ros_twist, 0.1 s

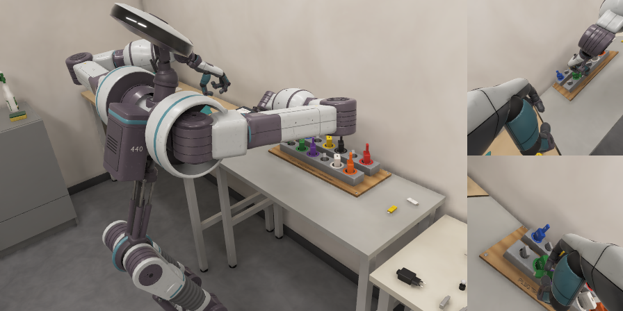R 720 99 121, 3 -14 -99, 100 6 2, 4, tips 25 39 133, 27 72 136, 9 56 79. L 532 396 326, 0 1 -100, -97 26 0, 15, tips 24 -33 133, 26 -82 135, 9 -55 92. Base. Camera -432 -1093 1008, 49 72 -50, 79 -61 -9

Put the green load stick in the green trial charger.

right_twist: {linear: {x: 0.071, y: -0.004, z: 0.052}, angular: {x: -0.78, y: -0.21, z: 0.71}}
right_gripper: {position: 0.000}
right_thumb: {thumb_x: 0.000, thumb_y: 0.000, thumb_z: 0.000}
right_index: {index_x: 0.000, index_y: 0.000, index_z: 0.000}
right_middle: {middle_x: 0.000, middle_y: 0.000, middle_z: 0.000}
left_twist: {linear: {x: 0.000, y: 0.000, z: 0.000}, angular: {x: 0.00, y: 0.00, z: 0.00}}
left_gripper: {position: 0.015}
left_thumb: {thumb_x: 0.000, thumb_y: 0.000, thumb_z: 0.000}
left_index: {index_x: 0.000, index_y: 0.000, index_z: 0.000}
left_middle: {middle_x: 0.000, middle_y: 0.000, middle_z: 0.000}
cmd_vel: {linear: {x: 0.000, y: 0.000}, angular: {z: 0.00}}
